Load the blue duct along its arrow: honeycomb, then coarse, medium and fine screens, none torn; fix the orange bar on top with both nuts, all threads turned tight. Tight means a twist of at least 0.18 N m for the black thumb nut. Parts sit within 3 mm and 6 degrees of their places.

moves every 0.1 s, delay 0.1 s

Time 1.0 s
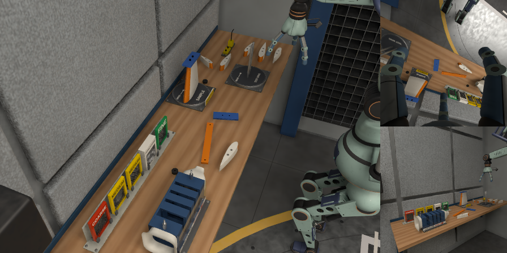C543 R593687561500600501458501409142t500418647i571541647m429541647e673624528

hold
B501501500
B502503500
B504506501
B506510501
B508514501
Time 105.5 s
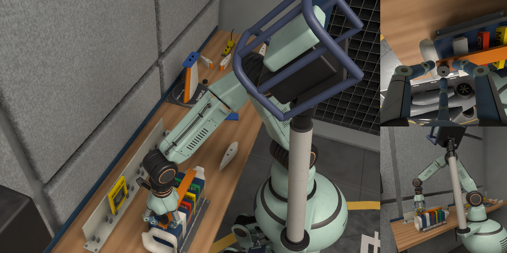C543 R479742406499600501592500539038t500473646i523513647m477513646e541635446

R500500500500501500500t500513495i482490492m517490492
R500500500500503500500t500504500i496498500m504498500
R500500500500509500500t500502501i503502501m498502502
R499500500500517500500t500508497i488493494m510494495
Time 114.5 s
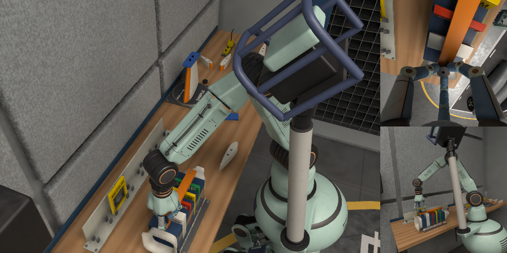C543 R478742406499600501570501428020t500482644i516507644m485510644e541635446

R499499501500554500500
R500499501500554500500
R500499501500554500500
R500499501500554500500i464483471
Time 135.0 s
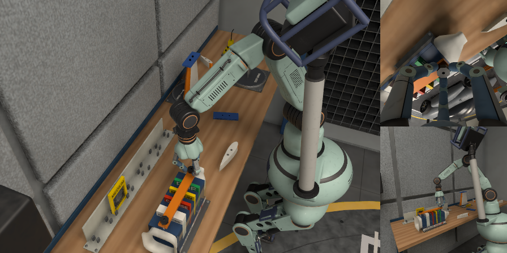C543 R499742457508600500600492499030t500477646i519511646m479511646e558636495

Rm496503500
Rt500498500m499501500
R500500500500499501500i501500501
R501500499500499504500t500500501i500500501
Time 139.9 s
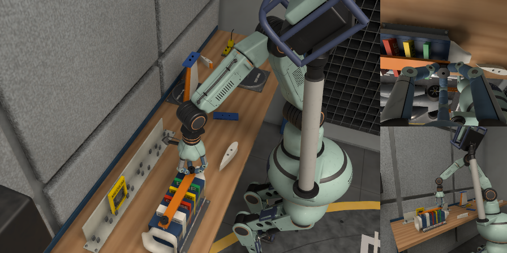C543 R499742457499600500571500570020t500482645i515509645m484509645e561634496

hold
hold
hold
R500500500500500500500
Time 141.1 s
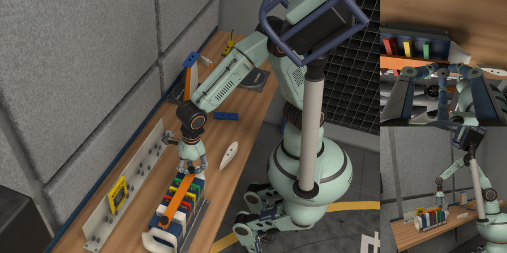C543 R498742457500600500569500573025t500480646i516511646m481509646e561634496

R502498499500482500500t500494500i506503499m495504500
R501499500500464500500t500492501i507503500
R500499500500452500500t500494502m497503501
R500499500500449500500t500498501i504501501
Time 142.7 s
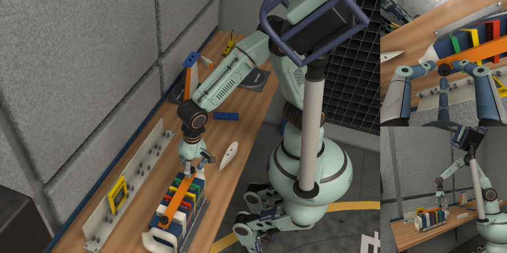C543 R499741457499600500411500454040t500472647i524514646m476514646e562634496

R500500500500449500500
R500500500500448500500
R500500500500449500500
R500500500500449500500
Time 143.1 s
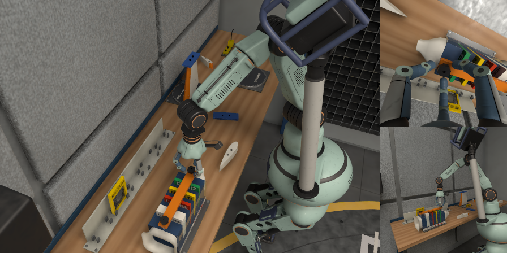C543 R499741457499600500460500408040t500472647i524514646m476514646e562634496

R499500500500449500500
R499500499500449500500
R500500499500449500500
R500500500500449501500
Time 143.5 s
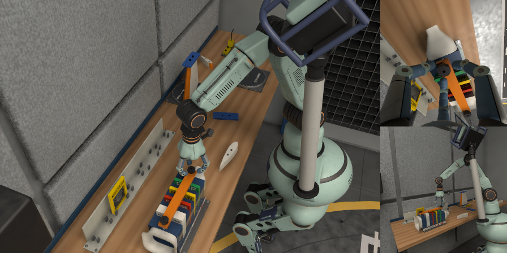C543 R499741457500600500544500410040t500472647i524514646m476514646e561634496

R500500500500449501500
R501500500500449500500
R501500499500448500500
R500500499500449500500
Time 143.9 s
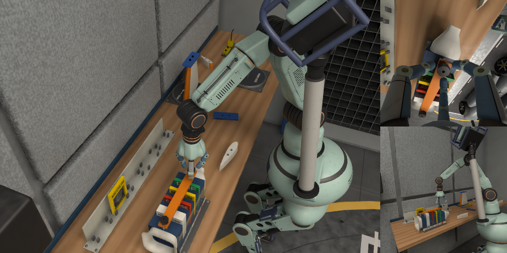C543 R499741457500600500594500467040t500472647i524514646m476514646e561634496

R500500500500449500500
R500500500500449500500
R500500500500462500500
R500500500500482500500
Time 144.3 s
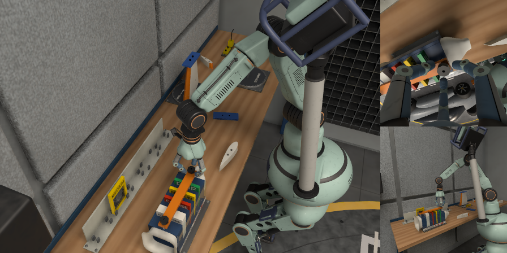C543 R499741457500600500595500531040t500472647i524514646m476514646e561634496

hold
hold
Rt500507500i494497500m506497500
R500500500500501500500t500503499i496498499m504498499
R500500500500502500500t500514495i482490492m518490492
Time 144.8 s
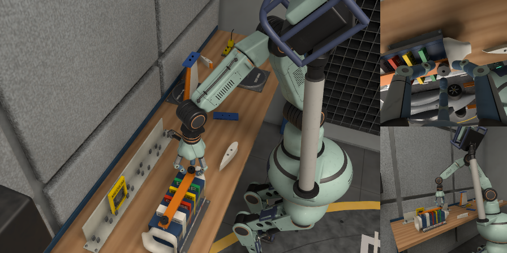C543 R499741457500600500592500539034t500476647i522513646m478512647e561634496

R500500500500503500500t500504500i496498500m504498500
R500500500500508500500t500499502i504502502m497502502
R500500500500517500500t500509496i488493494m513492493
R500501500500533500500t500522487i472484480m528483479
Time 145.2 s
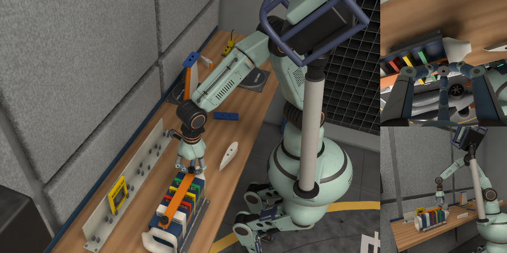C543 R499741457500600500594500533026t500479646i518510646m482511646e561634496

R500501500501546500500t500525484i469482476m531481476
R500500501501553500500t500521488i473485482m526485482
R500499501500554500500t500523486i471483478m529484478
R500499501500554500500t500526484i468481474m532483474
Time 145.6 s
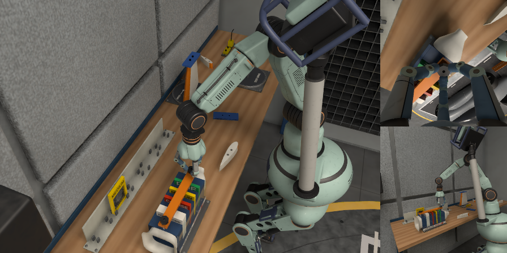C543 R499741457500600501592500461020t500482644i516510644m484508644e561634496

R500499501500554500500t500527483i466480472m534482473
R500499501501554500500
R501499501501555499500
R501499501500555500500
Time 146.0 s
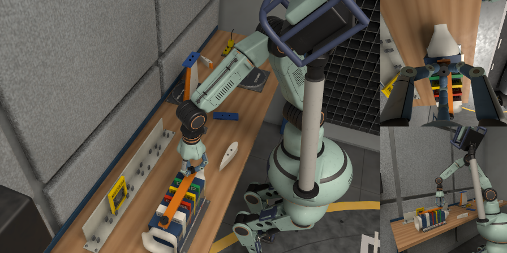C543 R499741457500600501535501406020t500482644i516510644m485508644e561634496

R501499501500554500500
R501499501500554500500
R501499501500555500500
R501499501500555500500
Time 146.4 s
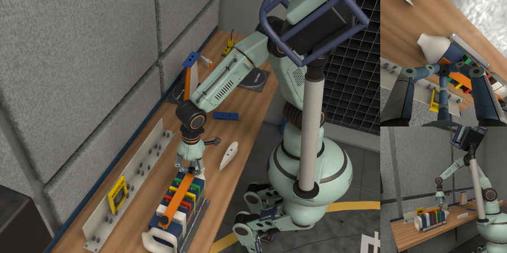C543 R499741457500600500465500406020t500482644i516510644m485508644e561634496

R501499500500555499500
R501499500500554499500
R501499500500554500500
R501499500501554500500
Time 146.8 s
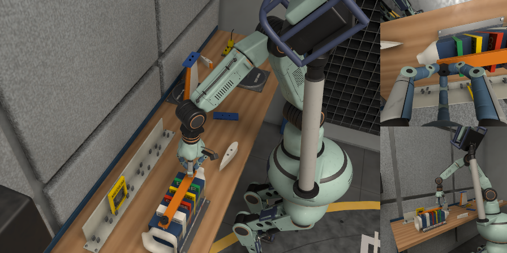C543 R499741457501600500404501472020t500482644i516509644m485508644e561634496

R501499500501555500500i466479471m534483473
R501499500500554500500
R501499500500554500500
R501499499500555500500
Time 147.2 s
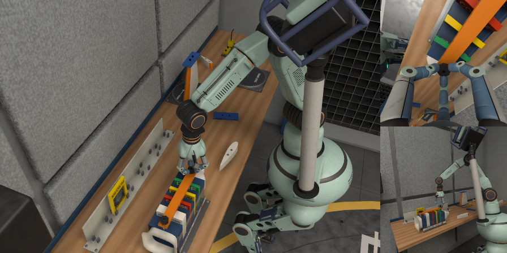C543 R499742457500600500414500551020t500482644i517509644m486509644e561634496

R500499499500554500500
R500499499500555500500
R500499499500554500500
R500499499500554500500
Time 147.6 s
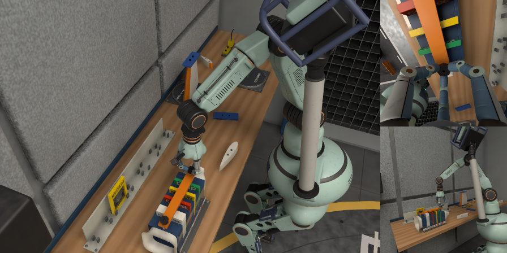C543 R499742457500600500479500598020t500482644i517508644m486509644e561634496

R499499500500555500500
R499499500500555500500
R499499500500550500500
R499499500500532499500
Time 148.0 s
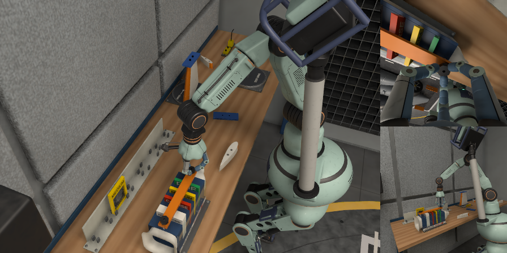C543 R499742457499600500549500587020t500482644i517508644m486509644e561634496

hold
hold
hold
R500500501500498500500t500514493i480489488m518490489
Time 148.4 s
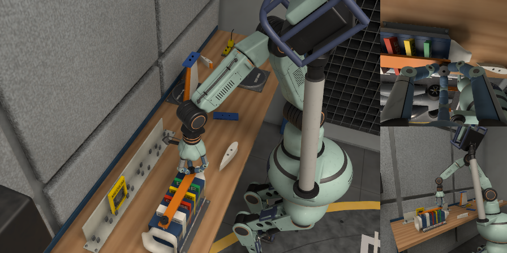C543 R499742457500600500571500570020t500482644i517509644m486509644e561634496

R500500501500496500500t500501500i499500500m501500500
R500500501500495500500t500498500i502501500m499501500
R500500500500492500500t500496500i503502500m497502500
R500501500500475500500i503501500
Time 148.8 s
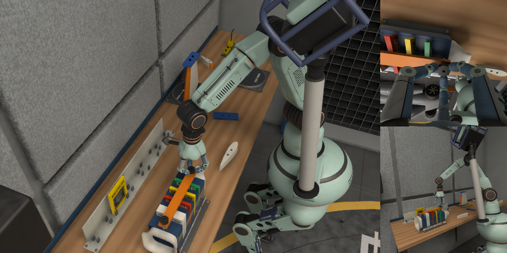C543 R499741457500600500566500575026t500479645i519510645m483510645e561634496

R500501500500458501500
R500500501500450501500m498502500
R501500501500448500500t500497501i502502501m496502501
R500500500500449500500t500496501i503502501m495502501
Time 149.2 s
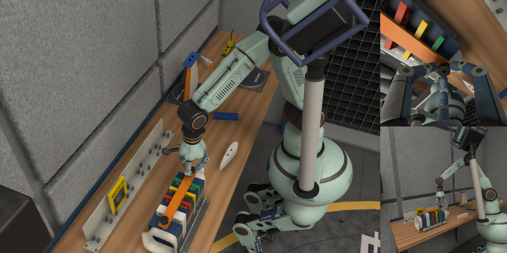C543 R499742457499600500502500600031t500476645i521511645m480512645e561634496

R500500500499449500500t500496501i503503501m496502501
R500500500499448500500i502502501m497501501
R500500501500449500500t500498501m498501501
R500500501500449500500
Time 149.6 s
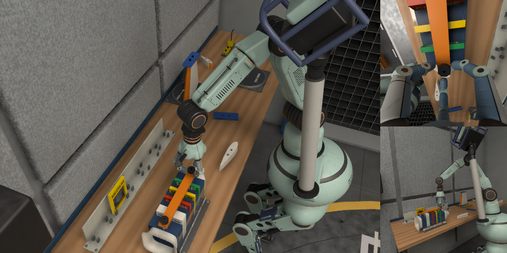C543 R499742457500600499431500572039t500472646i524514646m476514646e561634496

R500500500500449500500
R499500500499448500500
R499500500499449500500
R500500501500450501500
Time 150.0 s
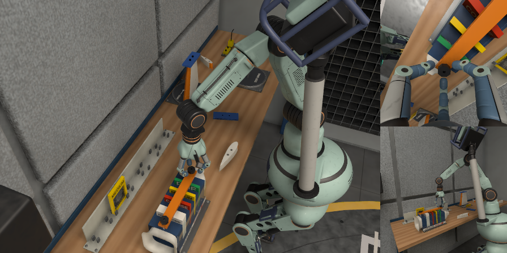C543 R499742457501600499400501503040t500472647i524514646m476514646e561634496

R500500500500449501500
R500500500500448500500
R499500500500450500500
R499500500500449500500
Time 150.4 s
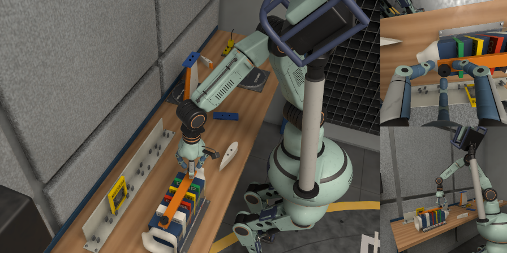C543 R499742457501600500426500433040t500472647i524514646m476514646e561634496

R500500500500448500500
R500500500499448500500
R500500499499449500500
R500500499500450501500
